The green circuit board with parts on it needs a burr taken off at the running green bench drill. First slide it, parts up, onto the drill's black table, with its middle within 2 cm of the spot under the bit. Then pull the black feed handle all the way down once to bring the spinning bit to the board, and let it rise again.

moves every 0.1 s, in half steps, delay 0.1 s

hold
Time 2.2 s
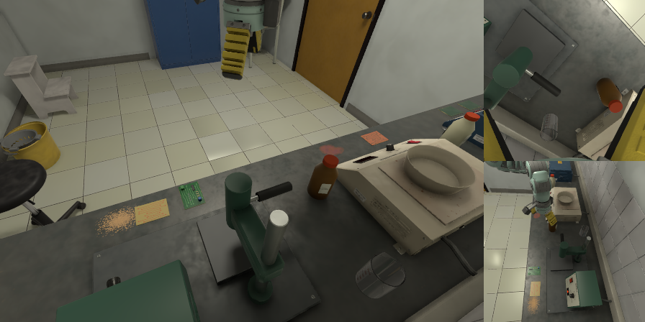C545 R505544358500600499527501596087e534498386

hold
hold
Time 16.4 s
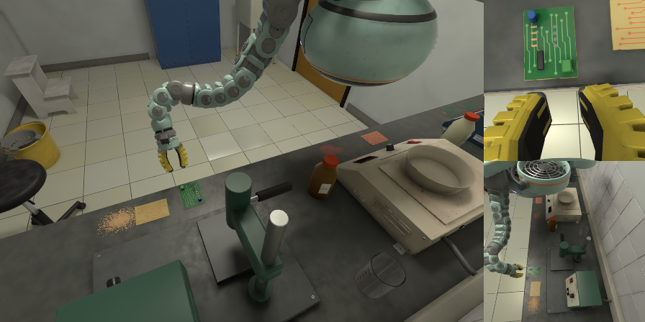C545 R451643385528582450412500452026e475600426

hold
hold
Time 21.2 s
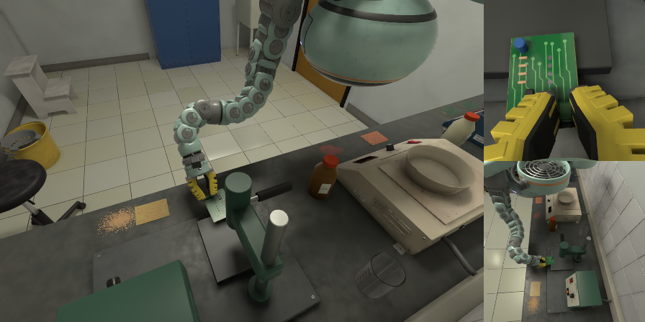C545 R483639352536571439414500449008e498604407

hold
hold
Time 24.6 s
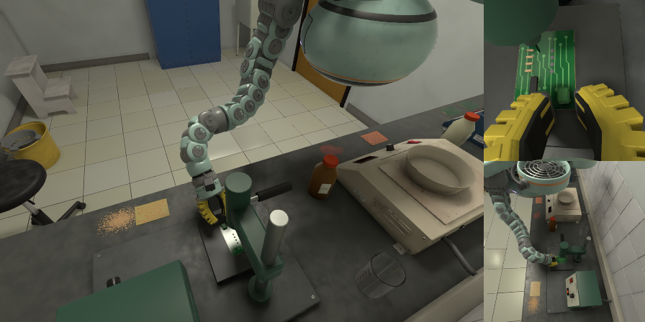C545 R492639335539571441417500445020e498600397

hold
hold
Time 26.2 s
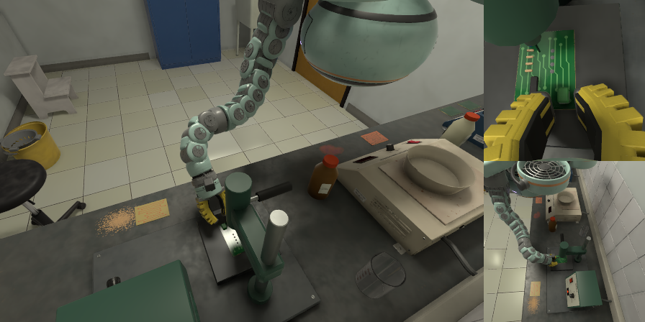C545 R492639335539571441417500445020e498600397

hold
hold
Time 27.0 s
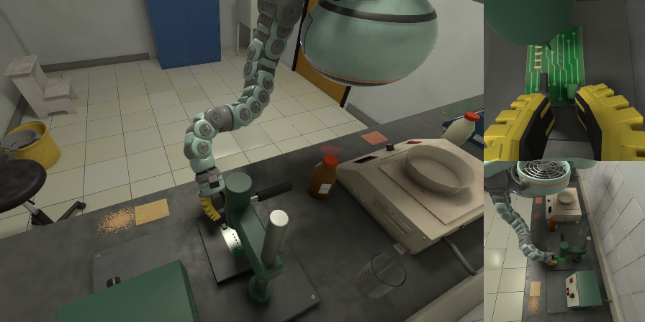C545 R496636339536575444416500446020e506600397

R551476541523510514500e597470485
R563472539527512515500e607458483
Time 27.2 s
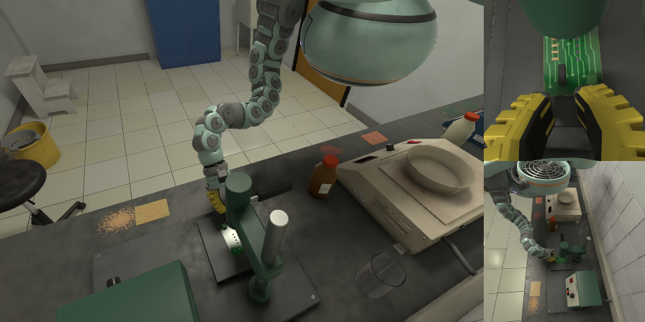C545 R501634344530581449414500449020e516597396

R568474538530510517500e608456487
R569478531530510517500e596462491
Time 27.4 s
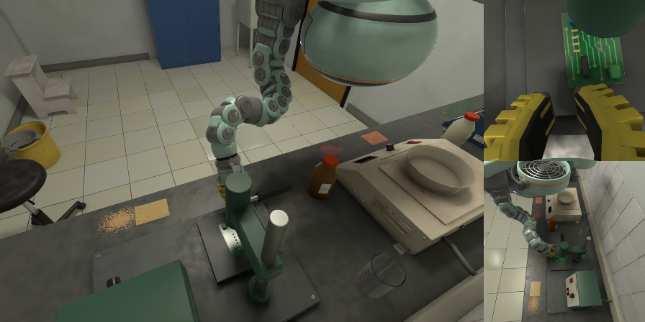C545 R508631348523587457412500453020e528592395

R558482523525508513500e575468496
R540486515516506509500e550476496
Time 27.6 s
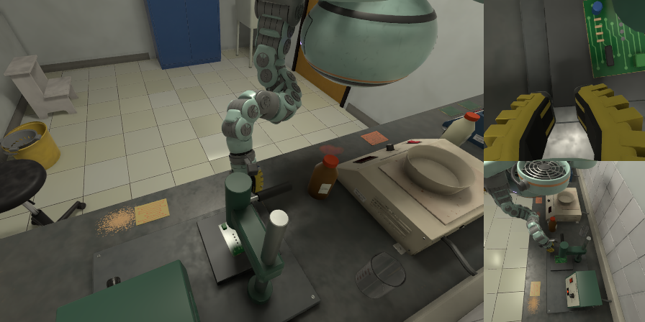C545 R515629350517592465410500456020e536589394

R522492508511504506500e530486498
R509496504
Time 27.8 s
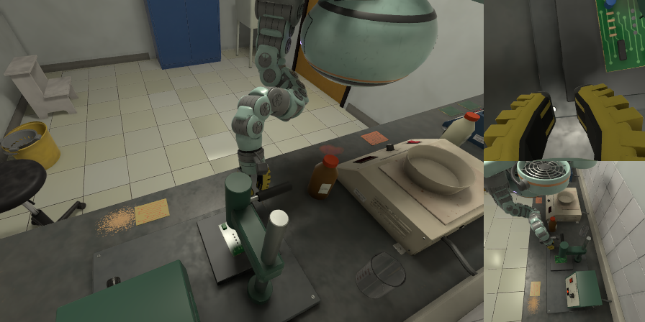C545 R518628351515594468410500457020e540587394

hold
hold
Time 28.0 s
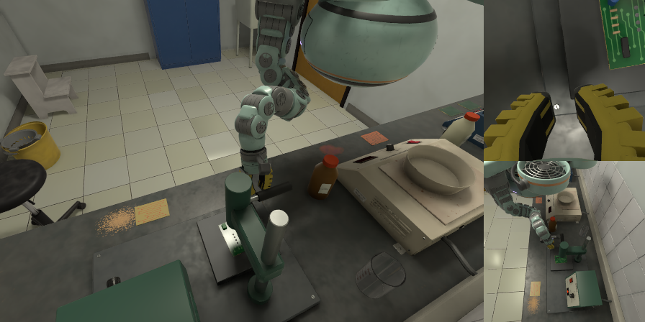C545 R518628352514594469409500458020e540587394

hold
hold
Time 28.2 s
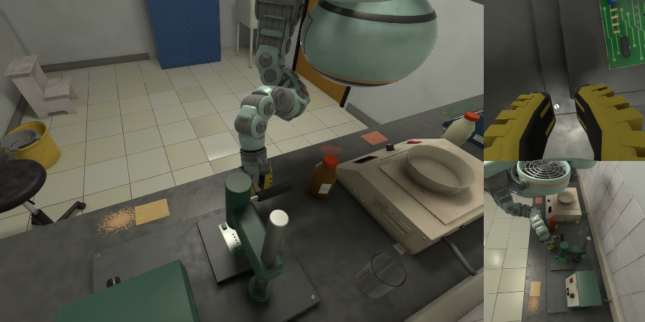C545 R518628352515594469410500457020e540587394

R500496500
R500484500e500484500
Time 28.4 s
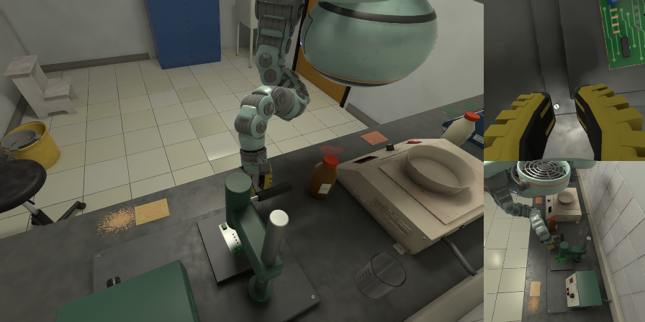C545 R518627352515594469410500457020e540587394

R500470500e500468500
R500456498e500458500
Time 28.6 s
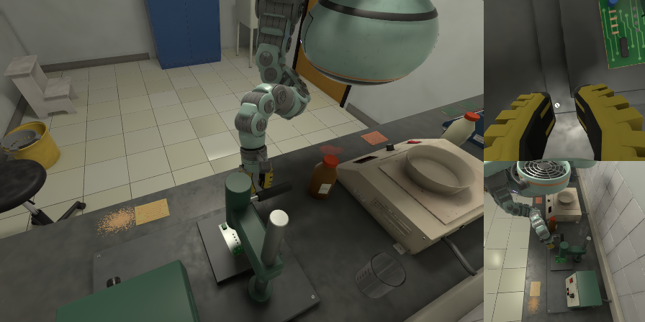C545 R518624352515594469410500457020e540583394

R500448500e500454498
R500450500e500452498
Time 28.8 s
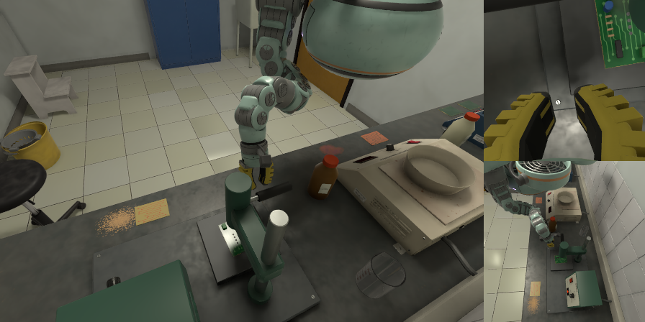C545 R518620352515594469410500457020e540581394

R498454500e500454500
R500460500e500458500
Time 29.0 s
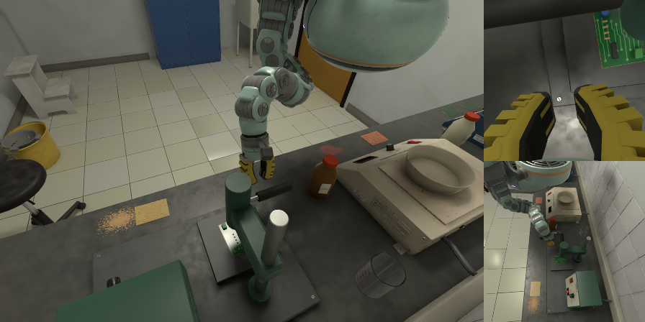C545 R518615352515594469410500457020e540576394

R500460500e500460500
R500460500e500460500
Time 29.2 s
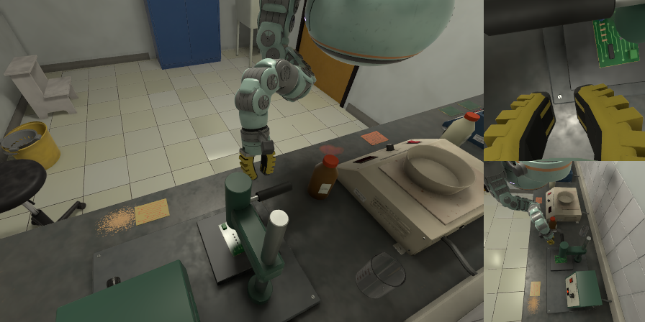C545 R518610352515594469410500457020e540571394

R500460500e500460500
R500462500e500460502
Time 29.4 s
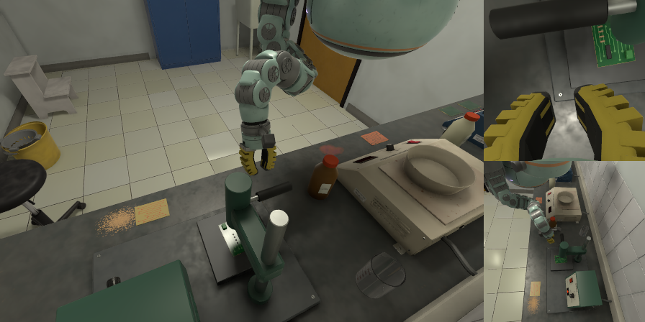C545 R518606352515594469410500457020e540567394

R500470500e499464504
R500484500e501476504
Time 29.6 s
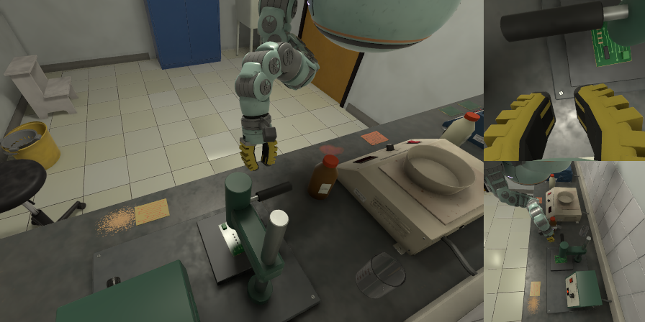C545 R518601352515594469410500457020e540560394

hold
hold
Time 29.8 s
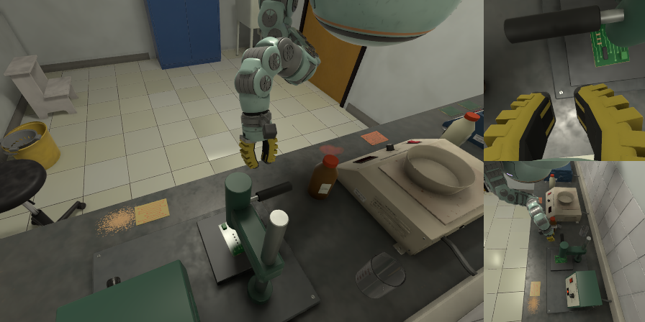C545 R518601352515594469410500457020e540559394

hold
hold
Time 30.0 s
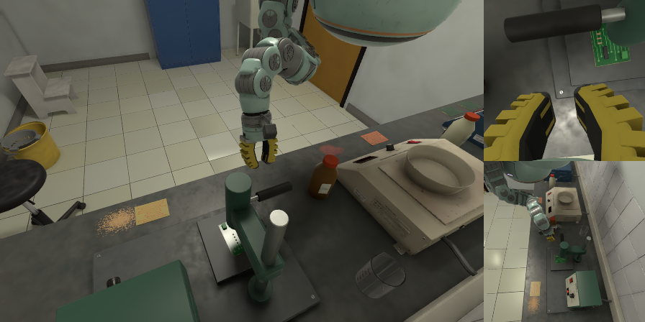C545 R518600352515594469410500457020e540559394

hold
hold
